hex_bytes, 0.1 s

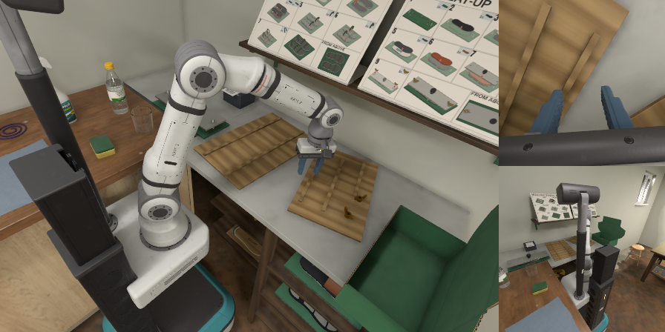R 247 616 663, 0 100 0, -99 0 -13, 45. Base. Camera 711, 6 68 73, 100 -8 0

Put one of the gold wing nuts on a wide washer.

8EB74B8328098017B1976800800800
